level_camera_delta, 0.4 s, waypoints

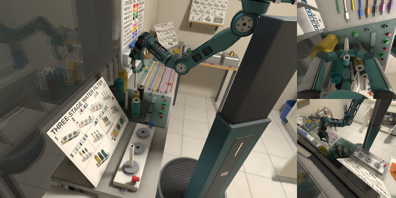R -38 515 1074, 0 100 0, 60 1 -80, 8, tips 0 -12 150, 11 6 150, -11 6 150. Base. Camera 697, 5 56 82, 100 -9 0

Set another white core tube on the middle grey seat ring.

R505429439499489500539t500536469i458476450m542476450 B500500500
